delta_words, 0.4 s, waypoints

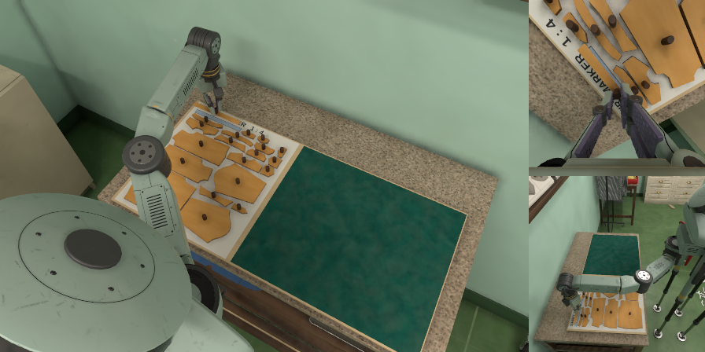R -171 971 900, 0 100 0, -92 0 -40, 11. Base. Camera 1042, -1 84 55, 100 2 0

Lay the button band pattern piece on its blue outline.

R down 15 tipaway 0 close 11 B500500500
